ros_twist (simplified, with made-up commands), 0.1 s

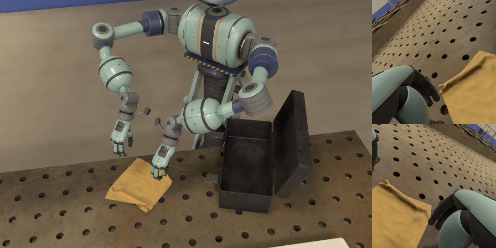R 597 -69 141, -6 0 -100, 99 14 -6, 36, tips 15 21 124, 24 72 126, 6 72 125, -10 40 66. L 587 116 123, -6 -1 -100, -99 -12 6, 33, tips 15 -23 124, 24 -71 125, 6 -71 125, -10 -40 66. Camera 1162 731 1212, -54 -45 -71, -61 79 -4

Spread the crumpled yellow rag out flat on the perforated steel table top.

right_twist: {linear: {x: 0.000, y: 0.000, z: 0.000}, angular: {x: 0.00, y: 0.00, z: 0.00}}
right_gripper: {position: 0.036}
right_thumb: {thumb_x: 0.000, thumb_y: 0.000, thumb_z: 0.000}
right_index: {index_x: 0.000, index_y: 0.000, index_z: 0.000}
right_middle: {middle_x: 0.000, middle_y: 0.000, middle_z: 0.000}
right_ring: {ring_x: 0.000, ring_y: 0.000, ring_z: 0.000}
left_twist: {linear: {x: 0.158, y: 0.007, z: -0.144}, angular: {x: 0.00, y: -0.15, z: -0.04}}
left_gripper: {position: 0.017}
left_thumb: {thumb_x: 0.005, thumb_y: 0.012, thumb_z: 0.000}
left_index: {index_x: 0.000, index_y: -0.012, index_z: 0.000}
left_middle: {middle_x: 0.000, middle_y: -0.018, middle_z: 0.002}
left_ring: {ring_x: 0.000, ring_y: 0.000, ring_z: 0.000}
